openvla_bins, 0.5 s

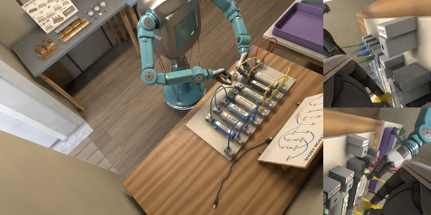R 420 -156 1145, 80 60 5, 56 -77 29, 2, tips 16 34 124, 16 59 125, 6 45 63. L 555 -211 1199, 59 81 -1, 80 -58 13, 3, tips 16 -34 124, 16 -59 125, 6 -45 63. Base. Camera 1147, -20 -46 -87

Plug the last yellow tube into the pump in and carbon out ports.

128 128 128 128 128 128 0 128 128 128 128 128 128 128 128 128 130 131 137 128 128 128 0 128 128 128 128 128 128 128 128 128 128 128 128
